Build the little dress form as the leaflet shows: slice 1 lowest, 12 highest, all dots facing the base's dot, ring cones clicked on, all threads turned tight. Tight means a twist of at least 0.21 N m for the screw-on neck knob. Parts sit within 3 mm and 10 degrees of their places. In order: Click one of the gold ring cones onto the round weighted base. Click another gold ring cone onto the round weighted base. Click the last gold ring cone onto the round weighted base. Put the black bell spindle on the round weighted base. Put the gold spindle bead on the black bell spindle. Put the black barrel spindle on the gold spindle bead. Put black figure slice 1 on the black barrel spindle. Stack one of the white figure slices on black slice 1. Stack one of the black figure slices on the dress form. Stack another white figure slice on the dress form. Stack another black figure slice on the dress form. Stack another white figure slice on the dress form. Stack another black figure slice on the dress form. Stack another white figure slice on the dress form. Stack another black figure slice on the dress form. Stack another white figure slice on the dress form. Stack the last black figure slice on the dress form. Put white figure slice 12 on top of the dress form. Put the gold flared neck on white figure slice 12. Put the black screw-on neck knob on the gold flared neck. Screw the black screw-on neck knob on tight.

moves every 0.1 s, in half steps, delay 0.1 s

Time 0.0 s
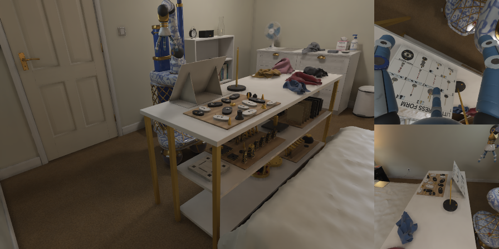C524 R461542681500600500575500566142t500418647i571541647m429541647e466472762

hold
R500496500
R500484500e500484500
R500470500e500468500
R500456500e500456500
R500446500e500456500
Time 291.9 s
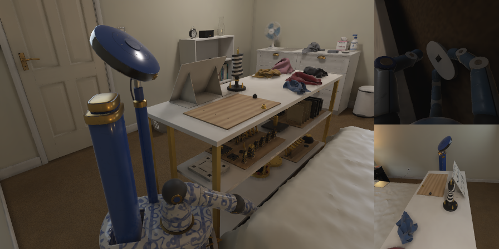C524 R613807554538563567467577446044t500465646i529514649m480511646e548708473

R500494497493496498500
R500490497490494497500
R502488496490492497500
R501488494489490498500
R500486493488490497500
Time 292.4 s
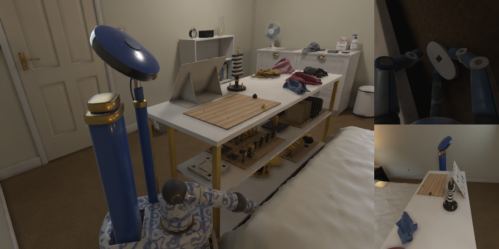C524 R613805553537566565470575441044t500465646i529514649m481512646e549705473

R500484493488490497500
R501484492490490497500
R500482493490490497500
R497482490490492497500
R497482490490492497500
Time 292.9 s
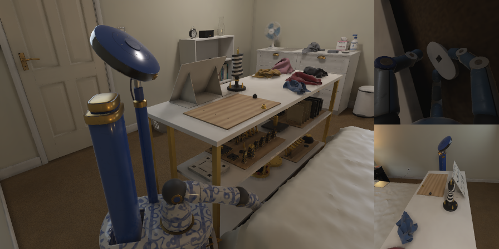C524 R614802551533571562478570432044t500465646i529514649m481512646e553697474

R497482492492492499500
R497482492492492499500
R496480491492492499500
R496482491494494499500
R495486494494496499500
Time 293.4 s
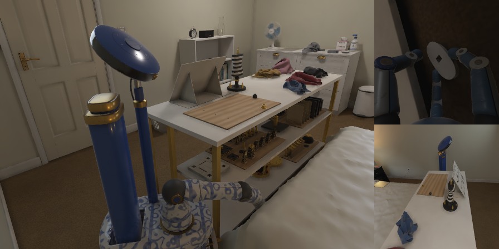C524 R613797548531575558485564425044t500465646i529514649m481512646e556689474

R498492497
R499496498498498501500
hold
R500498500
hold
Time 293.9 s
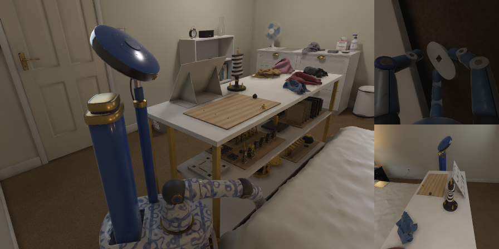C524 R613795547530577557486563423044t500465646i529514649m481512646e556685474

R500496500
R495482496496496498500
R490464490493492498500
R485440484492490499500
R477422479490488500500
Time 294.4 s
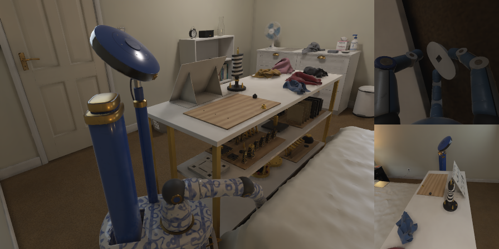C524 R612792546529578556489561421044t500465646i529514649m481512646e558681472

R473410477490488503500
R471410477492488503500
R468410474494490502500
R467410472494492502500
R467412469
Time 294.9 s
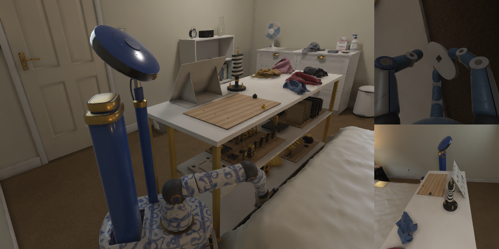C524 R606770540524581553496555417044t500465646i529514649m481512646e559654468

R468414467497494502500
R469416461498494501500
R469416458502494499500
R470418453503492498500
R471420451504488499500
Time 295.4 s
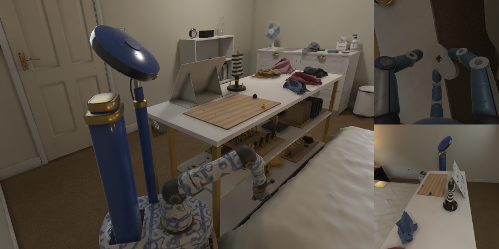C524 R598748531522582553500554416044t500465646i529514649m481512646e553631460

R474420452504484499500
R476420451503480500500
R476418451498474501500
R476420451491472502500
R475418449484472502500
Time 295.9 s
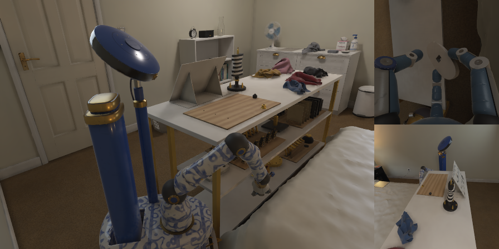C524 R592727518515580558513556418044t500465646i529514649m481512646e540612454

R475420449478474501500
R473420447474474499500
R473422447472476499500
R472422449469476498500
R473422450466478498500
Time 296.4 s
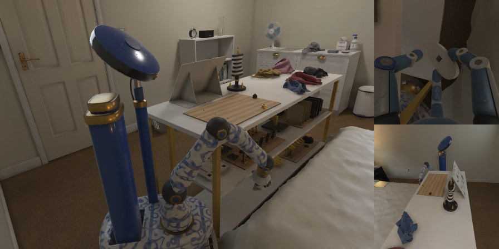C524 R585706505505589545533541415044t500465646i529514649m481512646e523597459

R474428452468480497500
R476436458470482497500
R478446464474484499500
R485454469479488498500
R491472482487494500500
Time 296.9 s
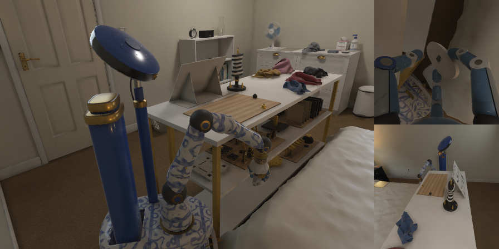C524 R578689493503598522549518414044t500465646i529514649m481512646e508589461

R497490492493498500500
hold
hold
R500498500
R500494500
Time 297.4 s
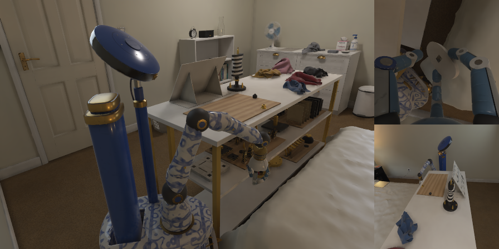C524 R577686490502599516551512415044t500465646i529514649m481512646e505588461

R500490500e500490500
R500484500e502482499
R500476500e502474499
R500470500e500470500
R500464500e500464500
